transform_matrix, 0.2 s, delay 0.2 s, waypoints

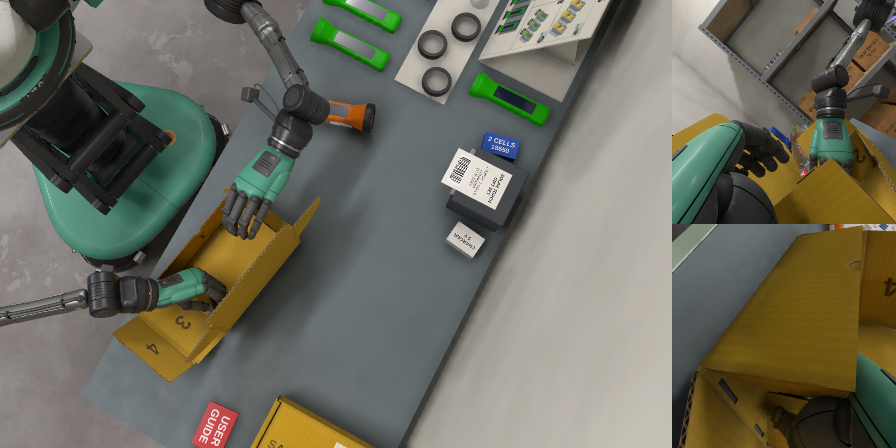R 591 -104 23, 70 -7 -71, 8 100 -2, 0, tips 17 46 121, 19 58 125, 5 55 124, -11 53 119, -27 56 108. L 554 64 166, 19 -58 -79, 2 81 -58, 64, tips 15 -7 124, 21 -85 125, 4 -85 125, -12 -86 122, -28 -88 110. Base. Camera 814 -9 1339, -11 13 -99, 78 63 0
right matrix: -0.708 0.081 0.701 0.591 0.042 0.997 -0.072 -0.104 -0.705 -0.021 -0.709 0.023; gripper: 0.000; thumb: 0.017 0.046 0.121; index: 0.019 0.058 0.125; middle: 0.005 0.055 0.124; ring: -0.011 0.053 0.119; little: -0.027 0.056 0.108
left matrix: -0.981 0.024 0.194 0.554 -0.094 0.812 -0.576 0.064 -0.172 -0.583 -0.794 0.166; gripper: 0.064; thumb: 0.015 -0.007 0.124; index: 0.021 -0.085 0.125; middle: 0.004 -0.085 0.125; ring: -0.012 -0.086 0.122; little: -0.028 -0.088 0.110
base: 0.000 0.000 0.000

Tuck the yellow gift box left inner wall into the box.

right matrix: -0.708 0.081 0.701 0.589 0.044 0.996 -0.071 -0.103 -0.705 -0.020 -0.709 0.017; thumb: 0.021 0.074 0.104; index: 0.020 0.035 0.114; middle: 0.005 0.048 0.121; ring: -0.011 0.052 0.119
left matrix: -0.981 0.031 0.192 0.555 -0.088 0.809 -0.581 0.028 -0.173 -0.586 -0.791 0.141; gripper: 0.062; thumb: 0.015 -0.008 0.124; little: -0.027 -0.088 0.110
